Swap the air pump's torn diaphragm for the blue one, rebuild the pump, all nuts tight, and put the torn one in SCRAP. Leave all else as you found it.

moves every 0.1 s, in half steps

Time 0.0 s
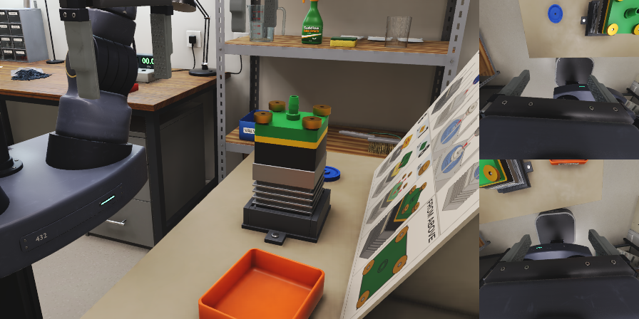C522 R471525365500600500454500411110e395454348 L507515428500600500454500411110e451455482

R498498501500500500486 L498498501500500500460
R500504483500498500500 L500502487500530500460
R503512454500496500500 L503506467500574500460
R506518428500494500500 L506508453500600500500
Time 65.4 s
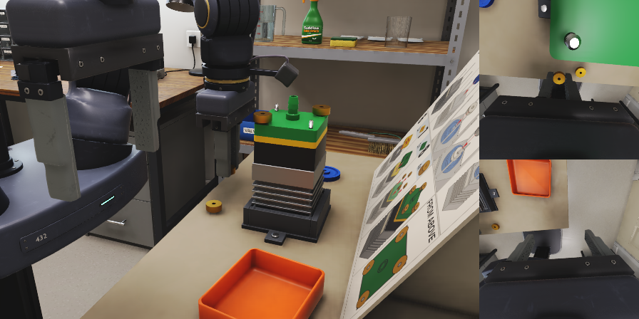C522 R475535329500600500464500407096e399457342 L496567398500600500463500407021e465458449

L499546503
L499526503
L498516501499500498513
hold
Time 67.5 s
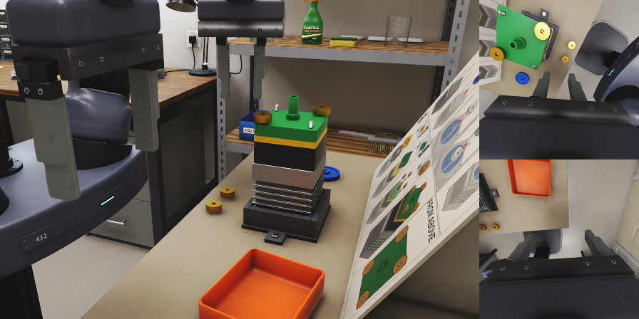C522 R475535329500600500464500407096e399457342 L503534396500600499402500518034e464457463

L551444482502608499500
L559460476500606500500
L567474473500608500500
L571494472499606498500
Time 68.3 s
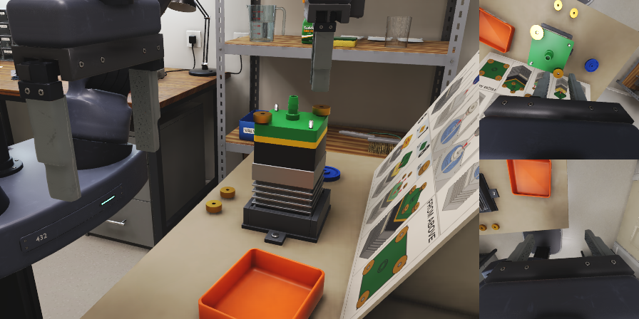C522 R475535329500600500464500407096e399457342 L527530387499600501511499599034e483468451

L502538499
L498526501
L498514501500500500466
L498506501
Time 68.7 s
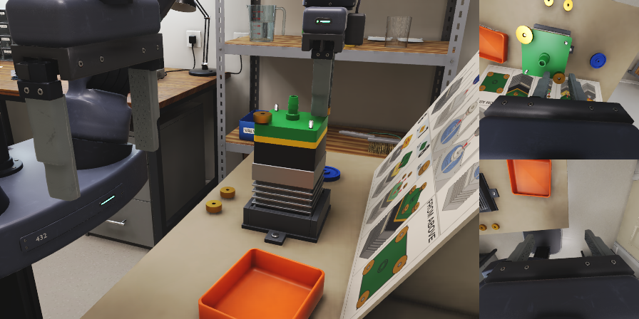C522 R475535329500600500464500407096e399457342 L528538386500600501528499596034e485469451

hold
hold
hold
hold
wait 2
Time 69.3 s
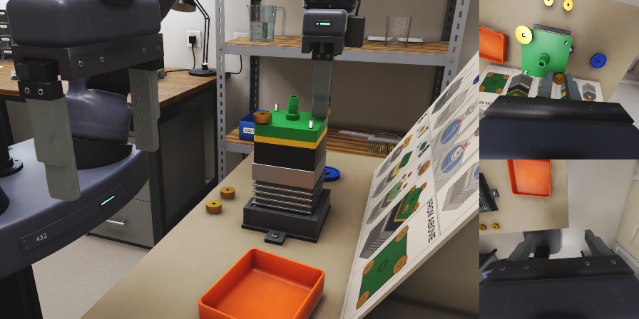C522 R475535329500600500464500407096e399457342 L528538386500600501528499596023e485469451

L499498503497452499500
L499498503499404498500
L499498503500388500500
L499498503500386500500
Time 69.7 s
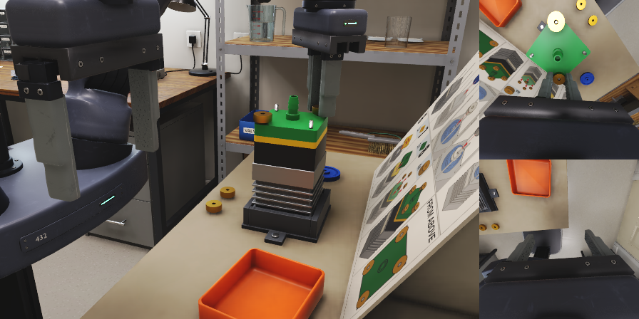C522 R475535329500600500464500407096e399457342 L528538386500600500461500592023e483468449

L499498503500386500500
L499498503500388500500
L499498503500386500500
L499498503500386500500
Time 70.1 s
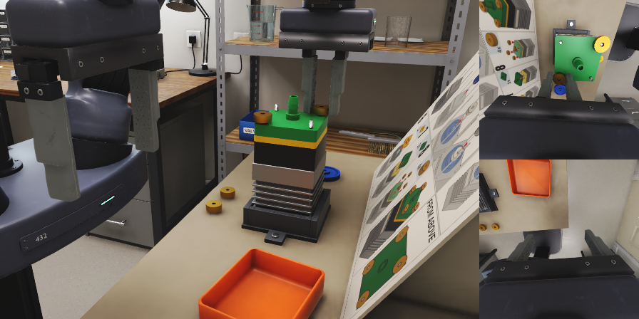C522 R475535329500600500464500407096e399457342 L528538386500600500409500541023e479466446

L499498503500388500500
L499498503500386500500
L499498503500386500500
L497498503500386500500
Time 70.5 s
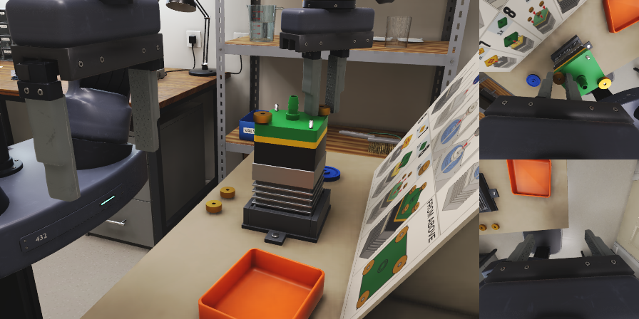C522 R475535329500600500464500407096e399457342 L528538386500600500414500448023e476464443

L497498503500388500500
L497498503500388500500e480496475
L497498503500386500500
L496498501498388501500
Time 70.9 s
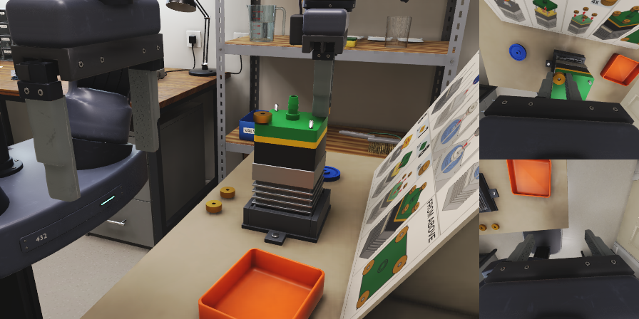C522 R475535329500600500464500407096e399457342 L528538386500600500483500401023e471463438

L496498501498386501500
L496498501500388500500
L496498501500386500500
L496498501498388501500
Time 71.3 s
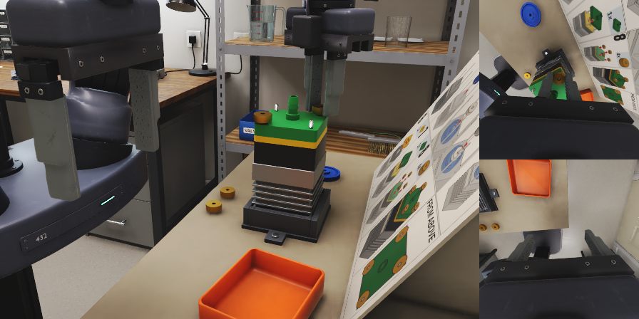C522 R475535329500600500464500407096e399457342 L528538386500600500564500423023e468463434

L498498501498388501500
L498498501500388500500
L498498501500388500500
L498498501500396500510
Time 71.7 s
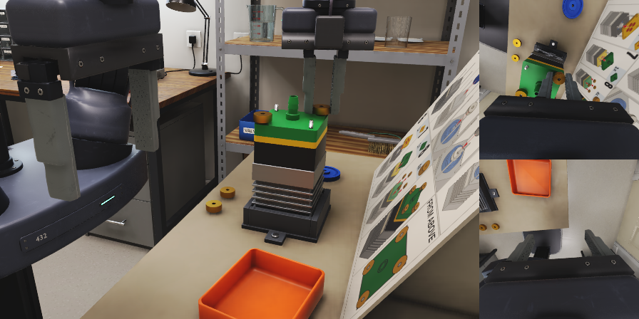C522 R475535329500600500464500407096e399457342 L528538386500600500600500498023e464463429

L498498501500434500508
L498498501500478500500
hold
L499500503500508500500
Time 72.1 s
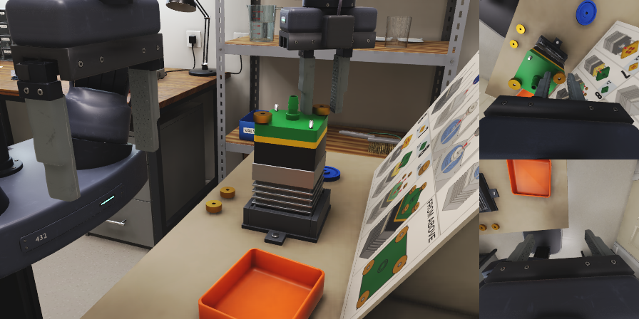C522 R475535329500600500464500407096e399457342 L528538386500600500599500516031e463464427

L499500503500550500500
L499498503500596500500
L499498503500614500500
L499498503500616500500e516500520
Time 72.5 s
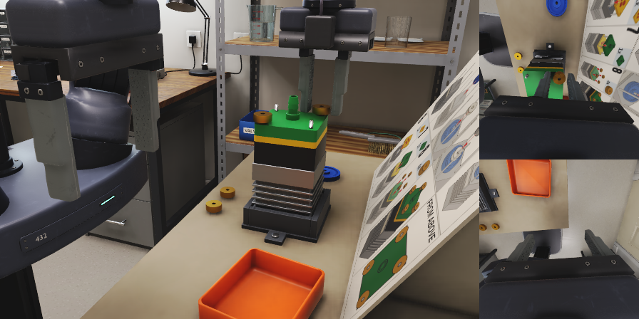C522 R475535329500600500464500407096e399457342 L528538386500600500586500449031e466463431

L498498501500616500500
L498498501500618500500
L499498503500618500500
L499498503500618500500
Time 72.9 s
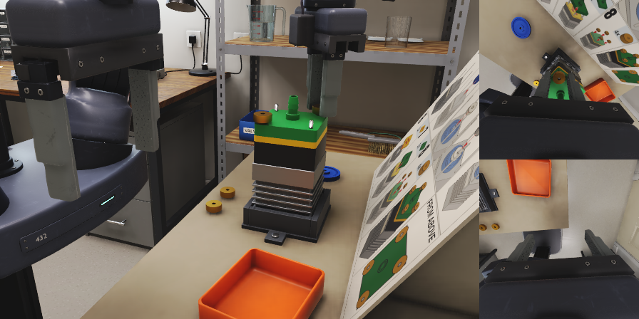C522 R475535329500600500464500407096e399457342 L528538386500600500513500401031e469463436

L499500503500620500500
L498500501500616500500
L498498501500616500500
L499498503500616500500
